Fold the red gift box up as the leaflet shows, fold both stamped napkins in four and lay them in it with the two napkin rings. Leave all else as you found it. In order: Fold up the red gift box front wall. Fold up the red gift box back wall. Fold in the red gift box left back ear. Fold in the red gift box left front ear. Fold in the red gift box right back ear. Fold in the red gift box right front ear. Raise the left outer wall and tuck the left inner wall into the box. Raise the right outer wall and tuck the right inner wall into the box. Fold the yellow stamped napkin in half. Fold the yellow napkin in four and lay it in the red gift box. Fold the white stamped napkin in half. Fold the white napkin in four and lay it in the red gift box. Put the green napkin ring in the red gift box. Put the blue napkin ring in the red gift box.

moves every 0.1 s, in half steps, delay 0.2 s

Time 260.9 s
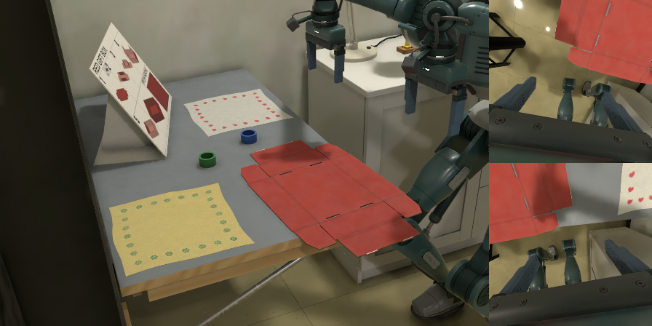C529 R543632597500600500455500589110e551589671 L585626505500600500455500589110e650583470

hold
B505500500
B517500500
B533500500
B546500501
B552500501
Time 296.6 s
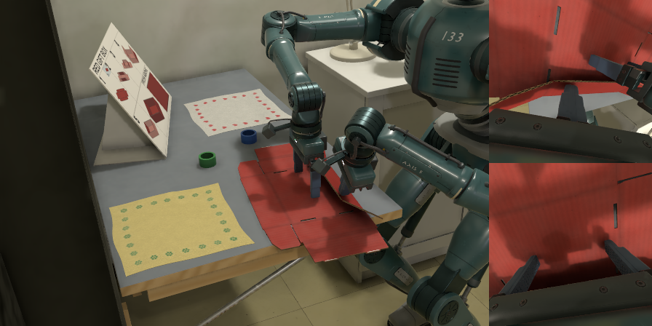C529 R525675537500600500477500597110e515605609 L544668512490591541479458588000e613649464

hold
hold
hold
hold
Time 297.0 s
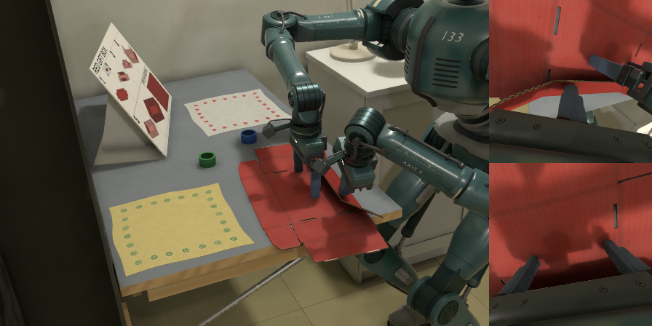C529 R525675537500600500477500597110e515605609 L544668512490591541479458588000e613649464

L499504498
L503500500
L510492502
L517484505
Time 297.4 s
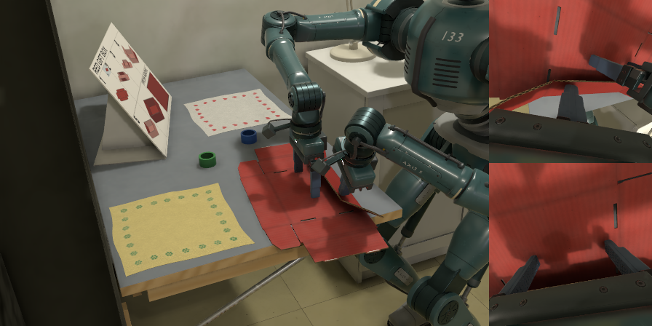C529 R525675537500600500477500597110e515605609 L544668512490591541479458588000e613649464

L525482505
L528484506
L531490506
L533494506
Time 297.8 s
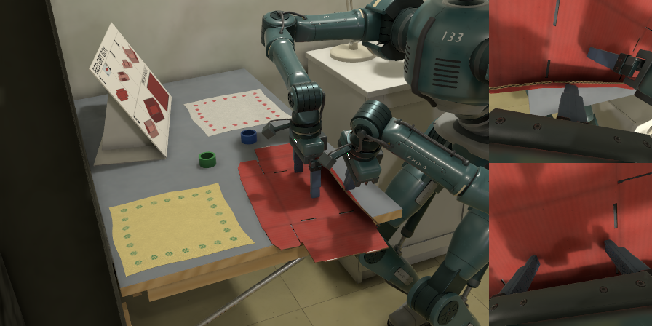C529 R525675537500600500477500597110e515605609 L548664513490591541479458588000e615648463

L536498507
L535498505
L531496503
L527492501
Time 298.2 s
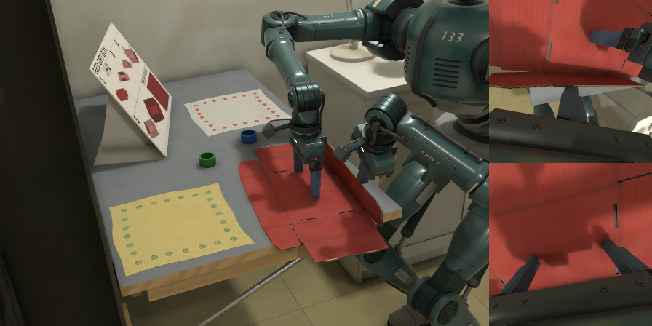C529 R525675537500600500477500597110e515605609 L556662515490591541479458588000e620648461

L522484495e516484487
L515478493e513472481
L509482492e509476485
L505488496
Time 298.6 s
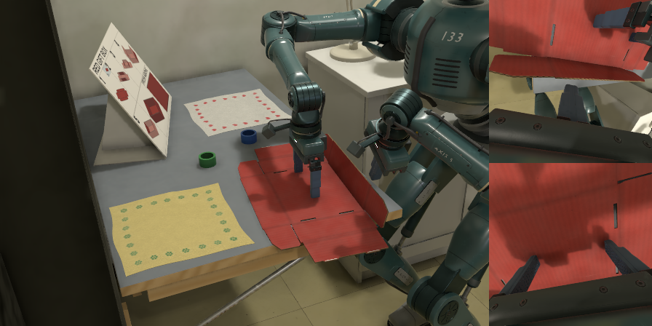C529 R525675537500600500477500597110e515605609 L562660515490591541479458588000e624645458

L502494499
hold
hold
hold
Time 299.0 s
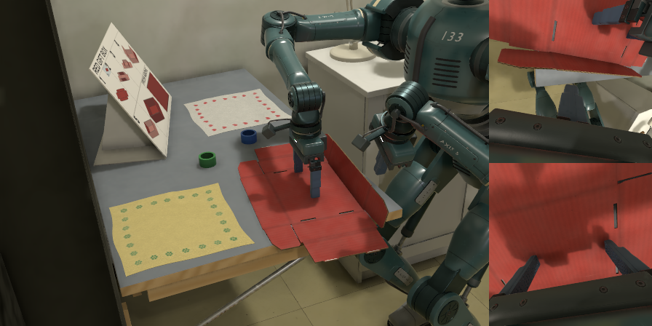C529 R525675537500600500477500597110e515605609 L563657514490591541479458588000e624643457

hold
hold
L497504500
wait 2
L499502498
hold
L497500497
L498498491504498502500
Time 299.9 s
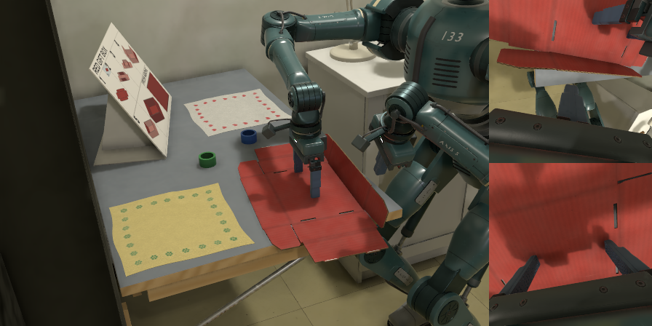C529 R525675537500600500477500597110e515605609 L563657514490591541479458588000e624643457

R501520502 L499494480508496504508
R501518502 L501490463514492504500
R501516502 L501484450521490506510
R504514502502498499500 L501480440525488508500
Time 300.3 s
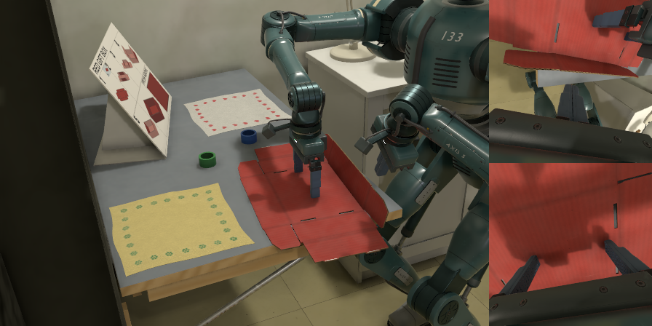C529 R525675537500600500477500597110e515605609 L563656510487588546477452585006e630643456

R507512502502496499500 L502476436528486509504
R513512503502492499500 L498478434528484509500
R515512503502488499500 L494482435528486509504
R517512505502488499500 L485492440528488509500
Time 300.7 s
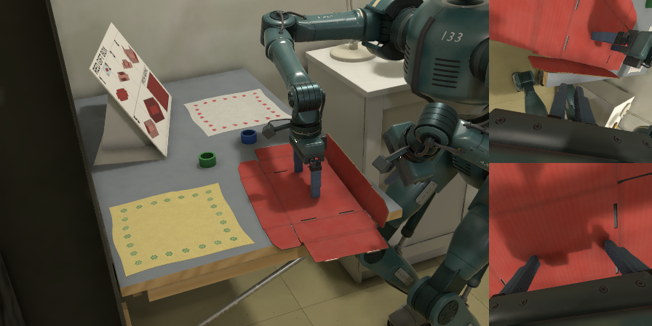C529 R526675537500600500475500597110e515605609 L563651497476576560473435571014e644640453

R517512505502488499500 L474502446526492510504
R517512505502488499500 L461514455527496511500
R519512505502488499500 L449524459529498513503
R519512505502490499500 L442530460529498513500
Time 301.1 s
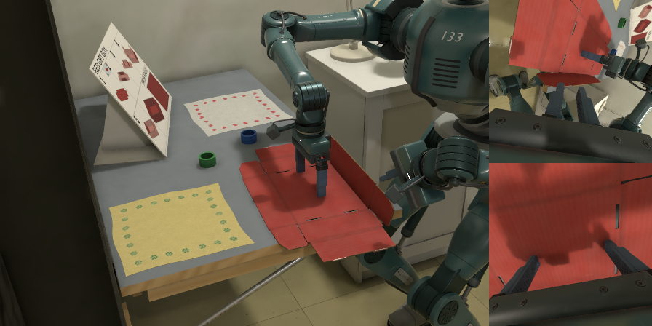C529 R528675538500600500468500595110e515605609 L558651485466560573475420554022e647643455

R517512505502490499500 L437532461529500513504
R517514505502490499500 L437534461529500513500
R517514505502490499500 L437534461529500513503
R514514504502492499500 L440532461526498513500
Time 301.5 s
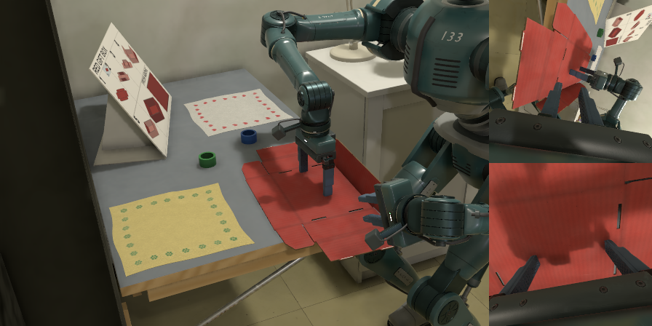C529 R531675538499600500462500592110e515604609 L545657476461538584484408535029e634651460

R511516504502494499500 L444530466523498510500
L459524474516500507500
R507518505 L475514485511500504500
L488506492
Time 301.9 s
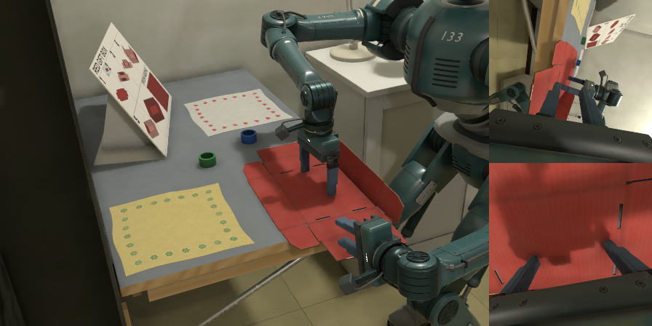C529 R532675538499600500459500591110e515604609 L534663469459520589492402518032e617652464

hold
L500502500500500500500
hold
hold
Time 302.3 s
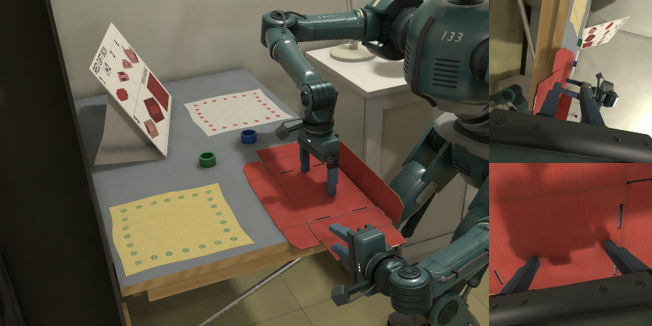C529 R532675538499600500459500591110e515604609 L533664468459517589492402516032e615651465

R507516505503496497500
R509516505503494497500
R513514507503492500500
R516512510503492500500
R520512512
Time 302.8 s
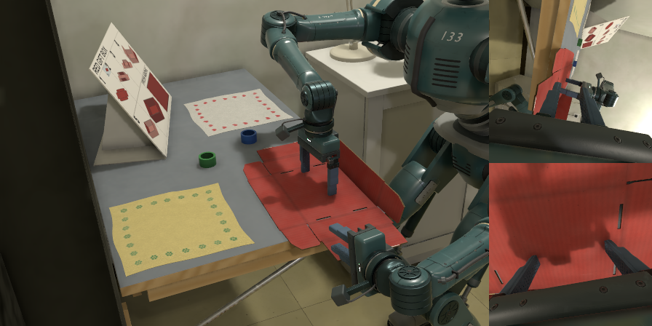C529 R532675538499600500458500591110e515604609 L533664468459517589493401515032e615651465

R523512512
R526512513
R524512511
R523512512
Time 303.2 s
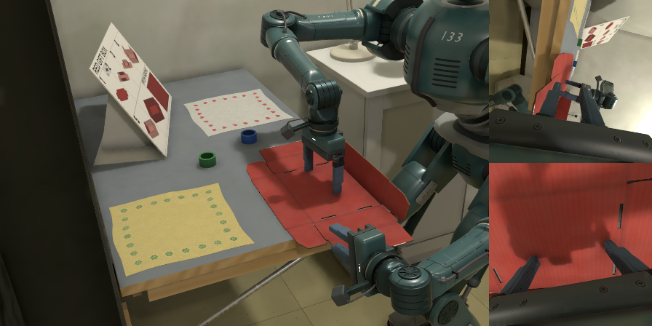C529 R536675539499600499456500590110e515604609 L533664468459517589493401515032e615651465

R523512512
R524512511
R523512512
R516514510
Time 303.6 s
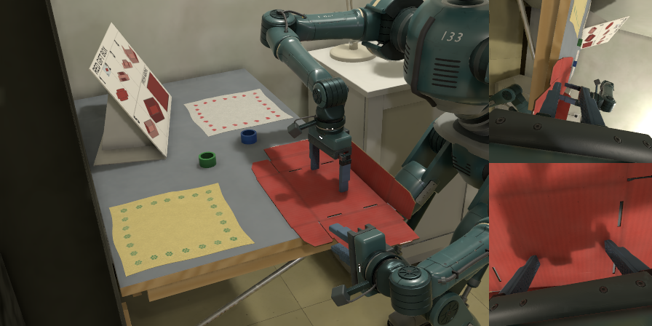C529 R539675541499600499456500590110e515604609 L533664468459517589493401515032e615651465

R508516507
R505516503
R503518503
hold
L499502498
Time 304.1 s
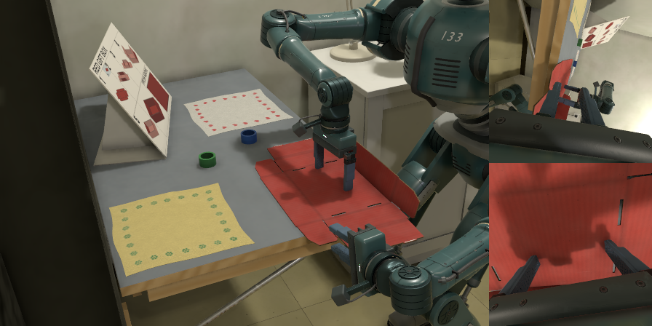C529 R541675542499600500456500590110e515604609 L533664468459517589493401516032e615651465

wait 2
L497506503501502502500
L495512507504502502500
L490520510511506504500
L489528514515508506500
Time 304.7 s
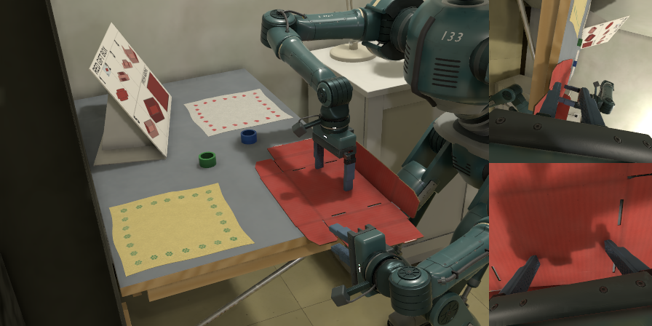C529 R541675542499600500456500590110e515604609 L532665468459516590493401515032e614651466

L487530516514508504500
L487528513511508504500
L490522513509508505500
L496514514507506502500
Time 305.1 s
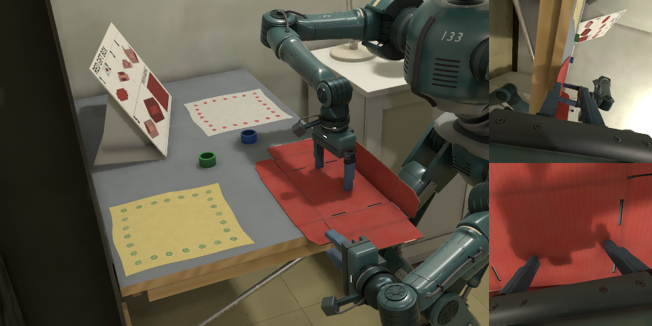C529 R541675542499600500456500590110e515604609 L531669471463507593497400506032e606650469

L499508508
hold
hold
Le506506498
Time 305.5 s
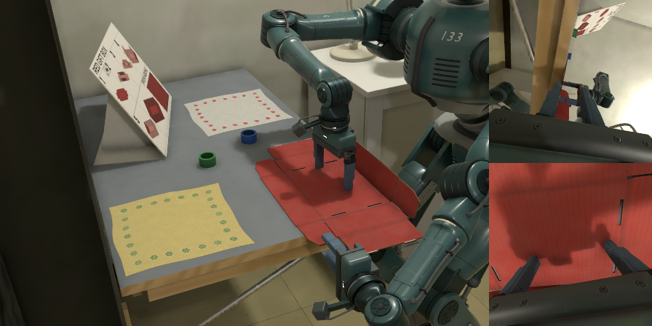C529 R541675542499600500456500590110e515604609 L530672474467501594500400501032e594642473

R503516503 Le520522496
Re501506494 Le531538490
Re502508496 L500500497e534544491
Re502516496 Le531548490
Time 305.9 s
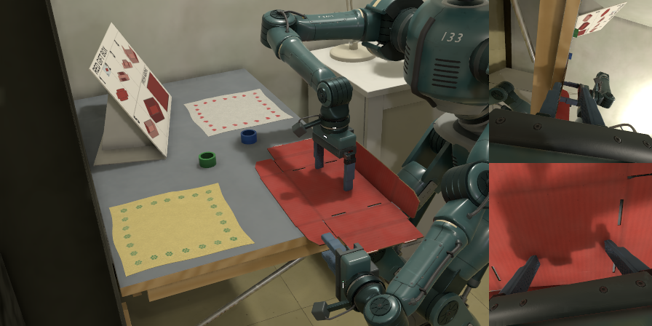C529 R541675542499600500456500590110e515604609 L529672474467502594499400501032e598646472

Re502522499 L499498498e528548490
Re502524499 Le524548491
Re502526499 Le519546492
Re502526499 Le517542492
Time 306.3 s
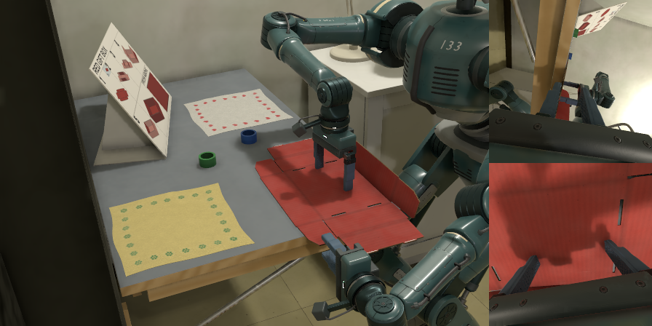C529 R541675542499600500456500590110e515607610 L529672474467502594499400502032e604657470

Re503524497 Le512536493
Re502522496 L500502500e509530495
R503518503e502518496 Le507524497
Re502512496 L499502498
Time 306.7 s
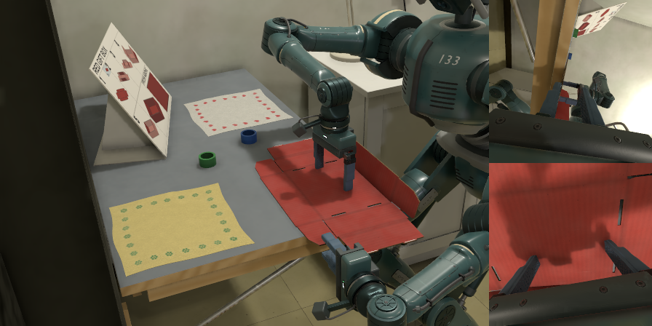C529 R541675542499600500455500590110e516611611 L529672474467502594499400502032e607665468

hold
hold
hold
hold
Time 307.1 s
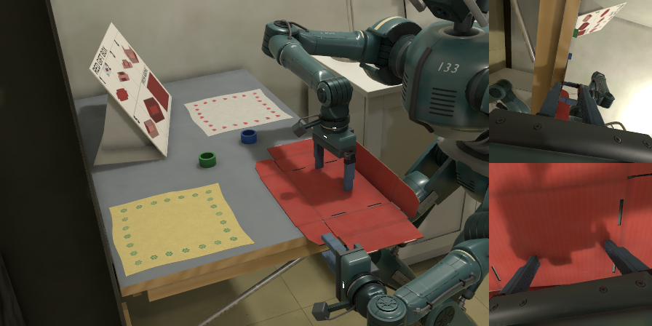C529 R541675542499600500455500590110e516611611 L529672474467502594499400502032e607667468

L498506501
L497510505501500502500
L496516511
L494520515503500500496
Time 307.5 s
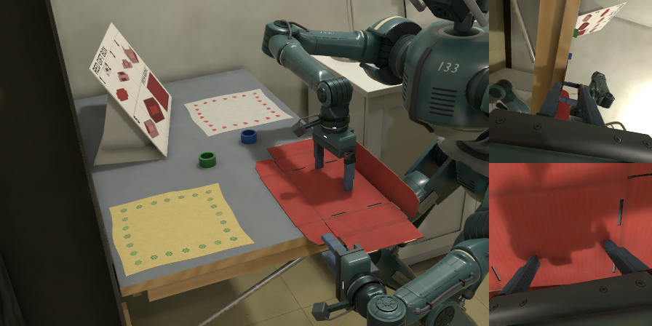C529 R541675542499600500455500590110e516611611 L529673474467501594500400501032e607667468

L491516520503502500500
L490512526501502502494
L490506526
L492502522
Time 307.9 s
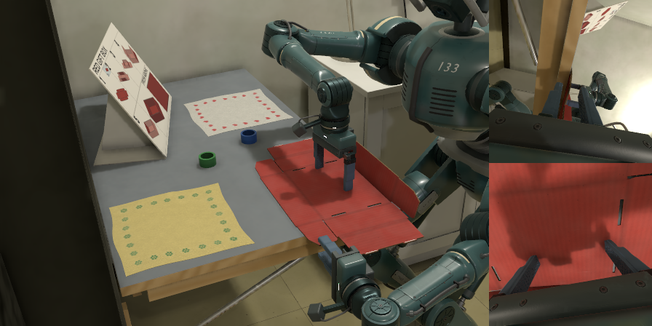C529 R541675542499600500455500590110e516611611 L528676479468500595501400500025e606669470

L494500515
L495502509
hold
hold
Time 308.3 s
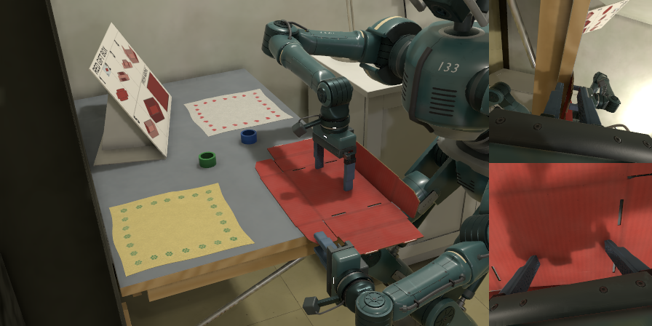C529 R541675542499600500455500590110e516611611 L526676482468500595501400500025e607671471

L500502500500500500493
hold
L500502500500500500493
L499500498500500500493
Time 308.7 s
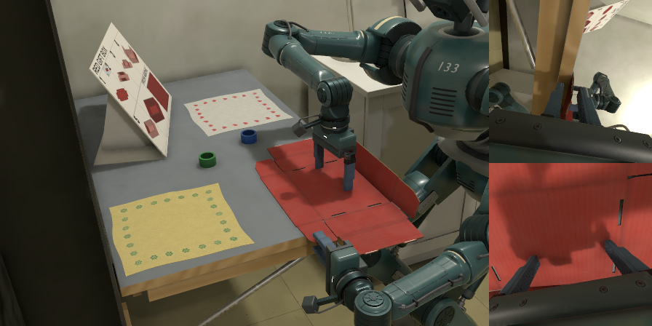C529 R541675542499600500455500590110e516611611 L526676483468500595501400500018e607671471

hold
L500502500502500499496
L500502500
L500502500500500500497
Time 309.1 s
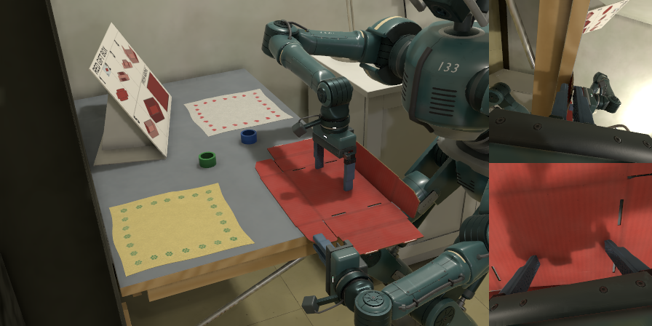C529 R541675542499600500455500590110e516611611 L526676482468499595501400500004e607671471

hold
hold
L500502500498500504500
L500500500496500508500
L500496500494500518504
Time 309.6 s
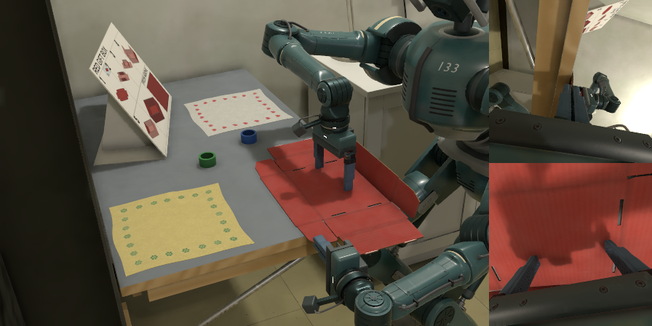C529 R541675542499600499455500590110e516611611 L526676482468500595501400500002e607671471

L500492500491500528500
L501490502490500532500
L503488500488498533500
L503488500489498534500
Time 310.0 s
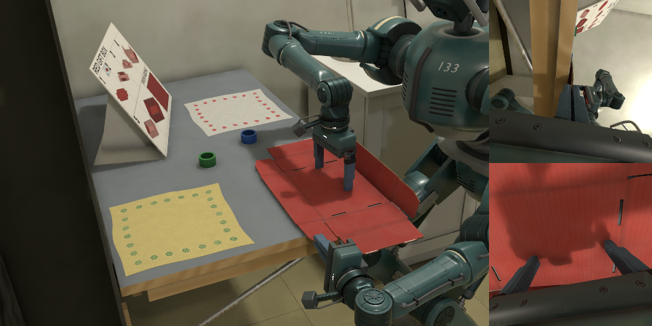C529 R541675542499600500455500590110e516611611 L526675483468500595516401505002e607672472

L504490502489500534500
L504490502489500534500
L504490502489500534500
L507490502489500534500
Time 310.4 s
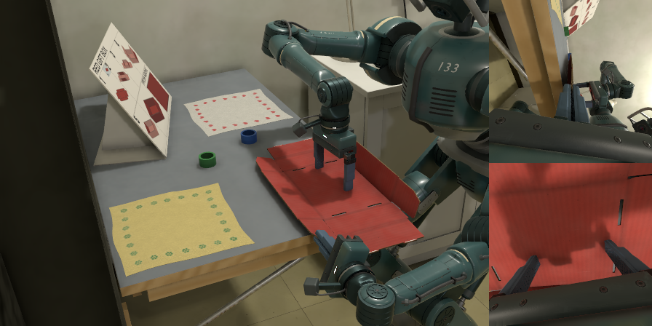C529 R541675542499600500455500589110e516611611 L527672483467500594539409514002e608673472

L507490502489500534500
L507492502489500534500
R503518503 L507492502489500534500e510504497
L510494502489500534500
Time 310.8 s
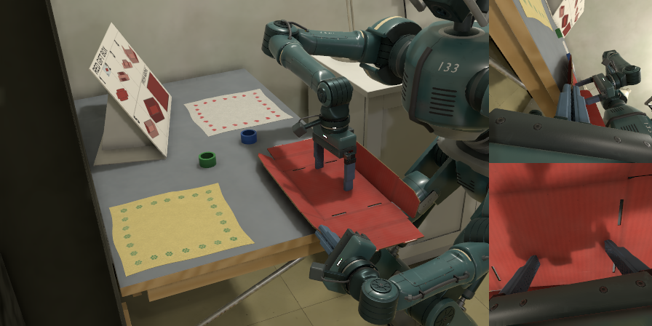C529 R541675542499600500455500589110e516611611 L528670483467500594560423521002e610674472

L510494502489500534500
L510496502489500534500
L510496502489500534500
L510498502488500533500
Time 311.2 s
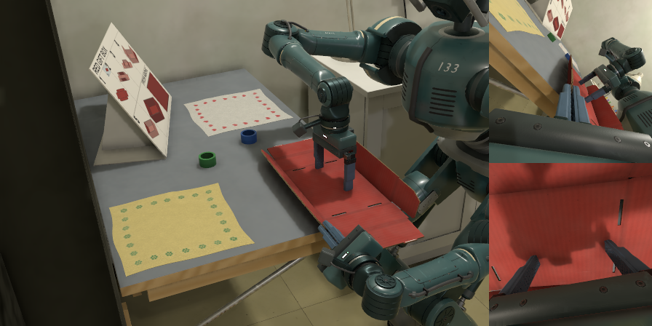C529 R541675542499600500455500589110e516611611 L530668484467500595575439526002e611675472

L510498502488500533500
L511500504488500533500
L511500504489500534500
L511502504489500534500
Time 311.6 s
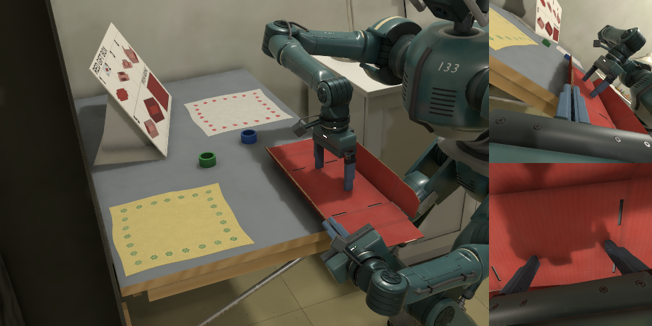C529 R541675542499600499455500589110e516611611 L532667484467500595587462530002e613677472

L510502502488500533500
L510504502490500532500
L513504503488500533500
L513506503488498533500
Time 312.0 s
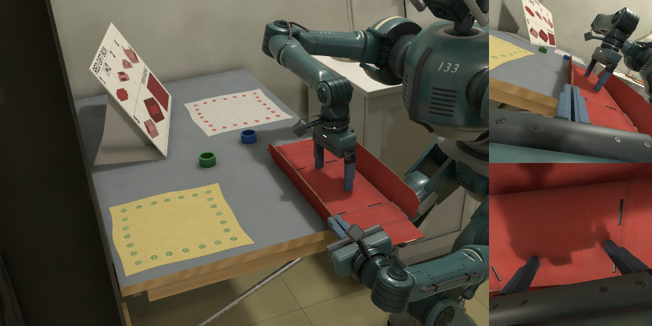C529 R541675542499600499455500589110e516611611 L535666485468500595594490532002e615679474

L510506502488498533500
L510508502488500533500
L510508502488500533500
L510510502488500533500
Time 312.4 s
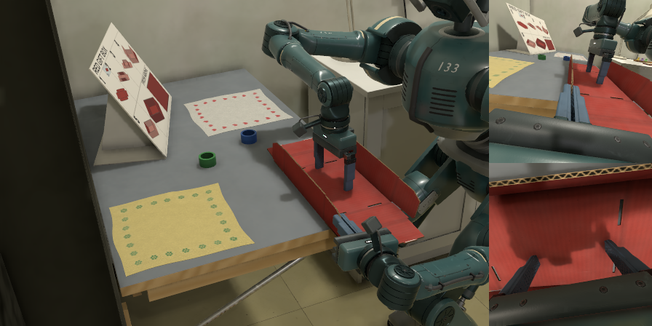C529 R541675542499600499455500589110e516611611 L537666486467500594593516532002e617682475

L508510501488500533500e510506502
L508510501490500532500
L508512501490498532500
L508512501488498533500
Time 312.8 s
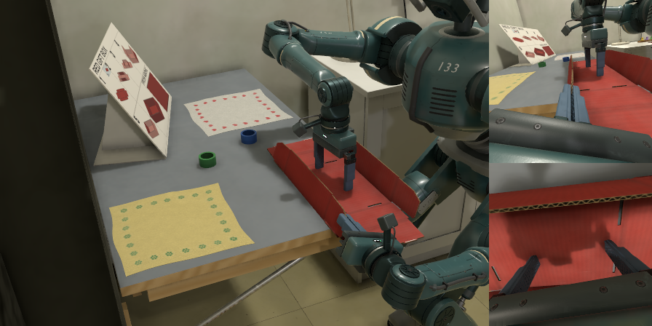C529 R541675542499600499455500589110e516611611 L540667487468500595586541529002e619683476

L506512501488500533500
L506512501488500530500
L504512499490498529500
L502512499492498522500e507504499
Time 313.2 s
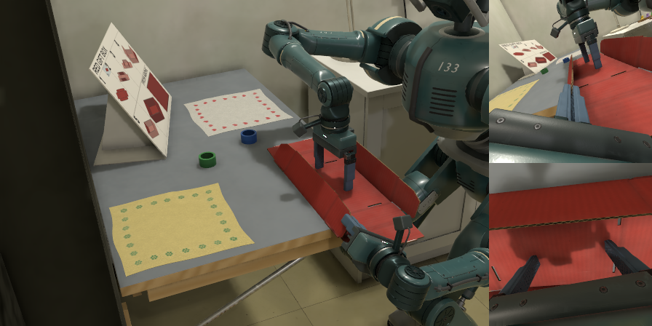C529 R541675542499600499455500589110e516611611 L542668488468500595573563525002e620685478

L499510498494498515500e509498492
L499508498
hold
hold
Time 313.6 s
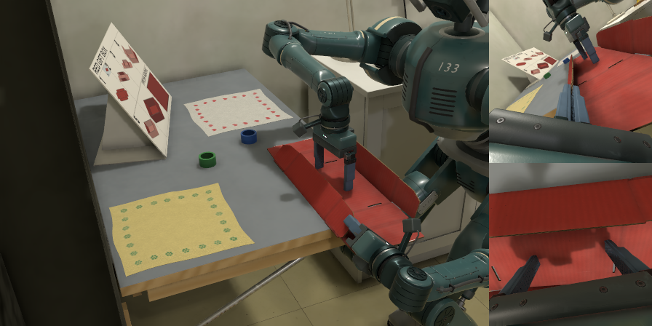C529 R541675542499600499455500589110e516612611 L543669488468499595564574522002e621686478

hold
hold
L497508497497500503500
L499508498495500507500
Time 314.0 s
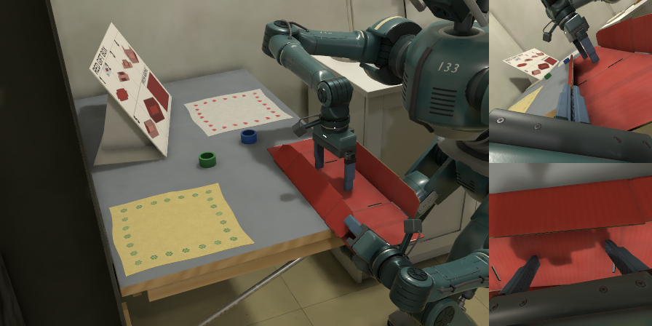C529 R541675542499600499455500589110e516611611 L543669488468499595563575522002e622686478

L499510498496498508500
L500510500495498509504
hold
L500510500497500503500
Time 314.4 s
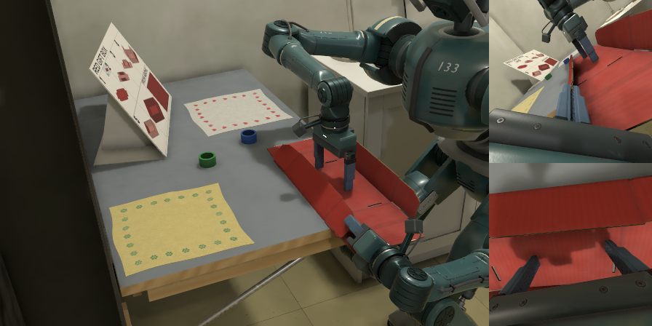C529 R541675542499600499455500589110e516611611 L543669488467499595559578521003e622686478

hold
hold
hold
hold
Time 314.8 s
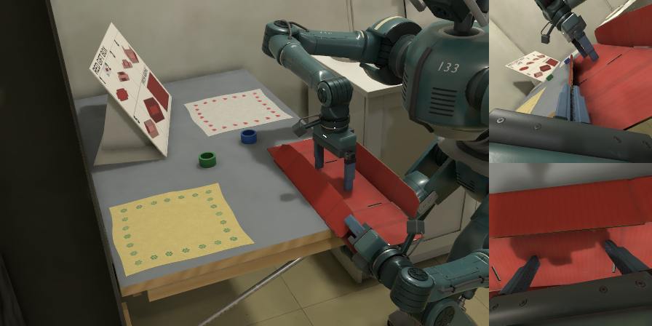C529 R541675542499600499455500589110e516611611 L543669488467499594557580521004e622686478

L499510498501500494500
L499508498501500489500
L496506498503500482500
L492502496507500474500
L491500495509500470500
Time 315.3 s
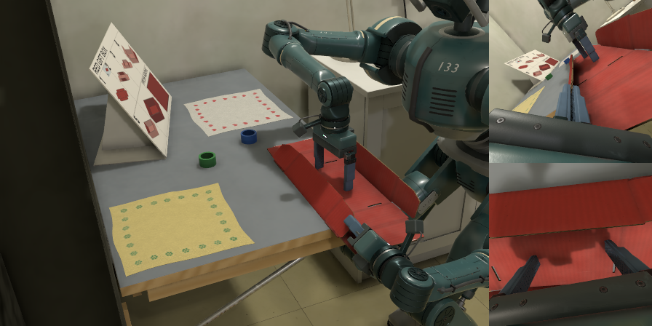C529 R541675542499600499455500589110e516611611 L543669488467499595562575522003e622686478

L488498494510500468500
L488498494510500468500
L488498494512500467500
L488498494512498467500
